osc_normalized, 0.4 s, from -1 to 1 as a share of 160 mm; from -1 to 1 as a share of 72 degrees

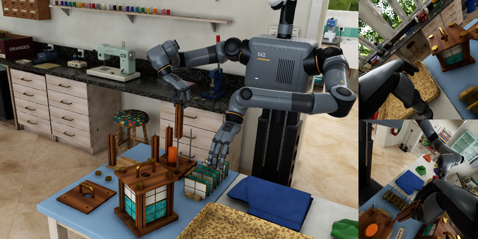R 479 -275 351, -3 0 -100, -3 100 0, 20, tips 17 27 123, 25 64 125, 6 64 124, -14 43 56. L 607 -20 237, 0 0 -100, -100 0 0, 96, tips 17 13 122, 29 -106 123, 6 -107 125, -18 -107 121. Base. Camera 1637 427 824, -79 -48 -37, -53 85 3

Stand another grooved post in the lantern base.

[-0.001, -0.002, -0.047, 0.000, 0.000, 0.000, 0.88, 0.000, 0.000, 0.000, 0.000, 0.000, 0.000, 0.000, 0.000, 0.000, 0.000, 0.000, 0.000, 0.000, 0.000, 0.000, 0.000, 0.000, 0.000, -1.00, 0.000, 0.000, 0.000, 0.000, 0.000, 0.000, 0.000, 0.000, 0.000, 0.000, 0.000, 0.000, 0.000, 0.000, 0.000]
